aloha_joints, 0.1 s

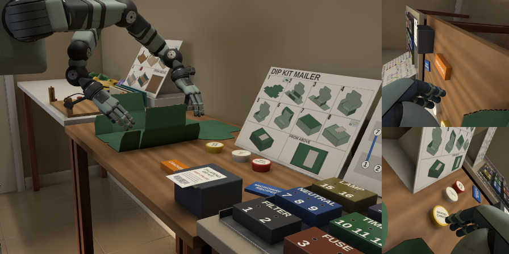R joints 101 -13 23 51 71 -29 56, 586 -187 913, 4 1 -100, 7 -100 -1, 81, tips 13 -9 104, 18 89 104, 3 88 105, -11 87 103. L joints 95 -23 64 109 52 53 -64, 315 -187 900, 59 5 -81, -7 100 1, 81, tips 13 10 103, 18 -89 104, 3 -89 105, -10 -89 102. Torso joints 785. Base. Camera -124 -1331 1198, 51 83 -25, 85 -52 0
[1.662, -0.403, 1.121, 1.895, 0.911, 0.919, -1.118, 1.00, 0.013, 0.010, 0.103, 0.018, -0.089, 0.104, 0.003, -0.089, 0.105, -0.010, -0.089, 0.102, 1.755, -0.225, 0.403, 0.898, 1.246, -0.500, 0.969, 1.00, 0.013, -0.009, 0.104, 0.018, 0.089, 0.104, 0.003, 0.088, 0.105, -0.011, 0.087, 0.103, 0.785, 0.000, 0.000, 0.000]

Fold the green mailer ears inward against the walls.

[1.600, -0.361, 1.050, 1.838, 0.748, 0.934, -1.291, 0.89, 0.013, 0.001, 0.104, 0.018, -0.079, 0.105, 0.003, -0.080, 0.105, -0.010, -0.080, 0.102, 1.678, -0.241, 0.366, 0.827, 1.221, -0.501, 0.974, 0.84, 0.013, 0.001, 0.105, 0.018, 0.079, 0.105, 0.003, 0.078, 0.105, -0.011, 0.076, 0.103, 0.787, 0.000, 0.000, 0.000]
